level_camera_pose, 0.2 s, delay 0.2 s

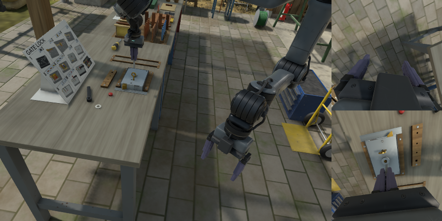R -116 608 1156, 0 100 0, -99 0 13, 7. L 214 545 419, -12 98 -13, -73 0 68, 94. Base. Camera 761, 6 64 76, 100 -10 0
R471652539500600500401500513007 L553636355488598487427500568094 B500500500

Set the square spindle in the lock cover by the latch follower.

R472660539500600500401500513000
